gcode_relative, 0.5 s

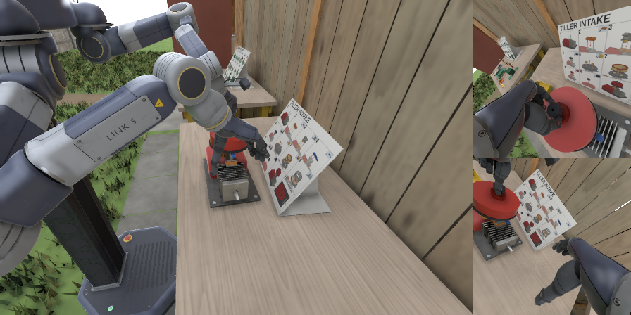R 464 -290 320, 0 1 -100, 91 42 0, 96, tips 15 -12 123, 21 106 124, 4 107 126, -13 107 122, -28 105 102. L 502 12 280, 1 0 -100, -54 -84 -1, 17, tips 16 -24 124, 15 -69 125, 7 -43 73, -10 -40 65, -21 -39 58. Base. Camera 380 -688 606, 18 81 -56, 98 -20 1

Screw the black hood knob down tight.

T1 G91 G1 X-0.2 Y0.5 Z0.2
T2 G91 G1 X-0.4 Y0.0 Z-0.4 A-0.2 B0.5 C-62.7 S0.6
T2 M100 (thumb) 0.0 -5.8 -1.5
T2 M100 (index) 0.8 6.4 -1.7
T2 M100 (middle) 0.1 -0.1 -4.6
T2 M100 (ring) 0.1 0.1 -4.6
T2 M100 (little) 0.7 0.0 -3.2
